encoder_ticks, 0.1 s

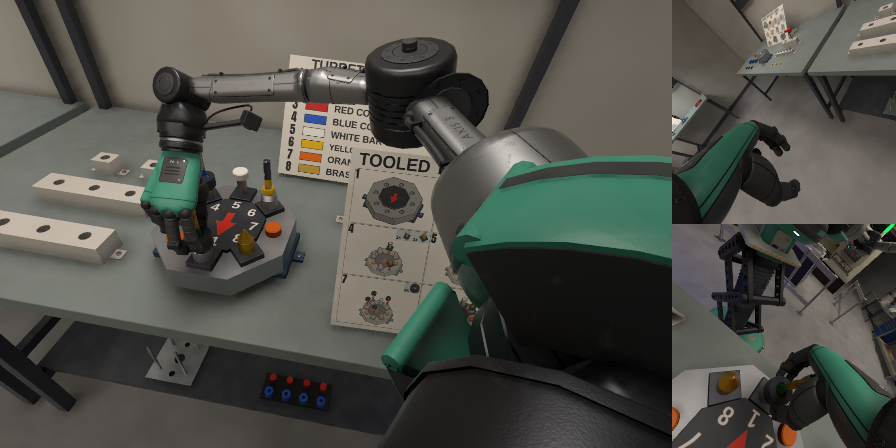R joints 102 47 -108 72 133 -88 -107, 495 -244 122, 1 -2 -100, -59 81 -3, 34, tips 13 20 124, 24 69 125, 6 68 125, -10 40 62, -21 39 56. L joints 91 92 -65 114 84 -75 23, 455 406 291, -1 1 -100, -100 -1 1, 43, tips 15 -17 125, 24 -76 125, 6 -76 125, -10 -41 66, -22 -39 59. Torso joints 269. Base. Head -51 38. Camera 97 -67 510, 43 -61 -66, -78 -63 8
3205,2581,816,2862,3560,1047,826,34,13,20,124,24,69,125,6,68,125,-10,40,62,-21,39,56,3081,3094,1309,3343,3001,1193,2313,43,15,-17,125,24,-76,125,6,-76,125,-10,-41,66,-22,-39,59,269,0,0,2048,1465,2481

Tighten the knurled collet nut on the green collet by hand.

3221,2698,813,2999,3547,1242,1093,19,18,39,120,23,58,123,6,60,122,-10,40,59,-20,39,54,3082,3095,1309,3344,3000,1193,2313,43,15,-17,125,24,-76,125,6,-76,125,-10,-41,66,-21,-39,59,269,0,0,2048,1465,2481
